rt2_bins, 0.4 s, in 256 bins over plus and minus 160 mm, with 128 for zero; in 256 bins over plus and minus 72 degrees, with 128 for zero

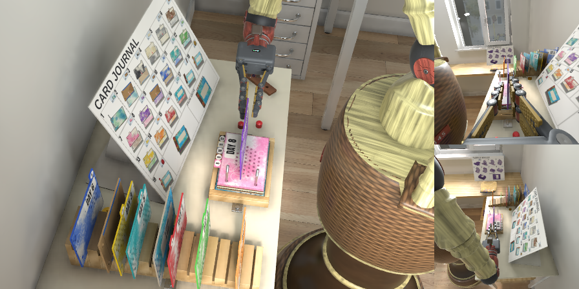R 384 78 911, -31 94 -13, 95 31 -2, 13. Camera 99 953 1876, 24 -59 -77, -90 -43 5

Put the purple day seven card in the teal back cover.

0 127 128 124 138 131 127 255
